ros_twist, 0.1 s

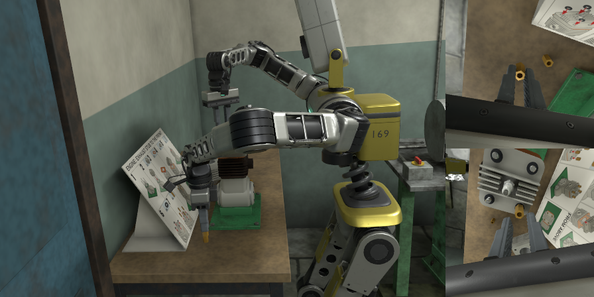R 387 -76 293, 0 0 -100, 87 50 0, 22. L 427 201 82, -1 0 -100, 8 -100 0, 13. Base. Camera 234 1195 616, 12 -95 -30, -99 -10 -8

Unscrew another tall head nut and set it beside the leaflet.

right_twist: {linear: {x: 0.000, y: 0.003, z: -0.005}, angular: {x: 0.00, y: 0.00, z: 0.00}}
right_gripper: {position: 0.022}
left_twist: {linear: {x: 0.031, y: 0.069, z: -0.092}, angular: {x: -0.05, y: -0.05, z: -0.20}}
left_gripper: {position: 0.006}
cmd_vel: {linear: {x: 0.000, y: 0.000}, angular: {z: 0.00}}
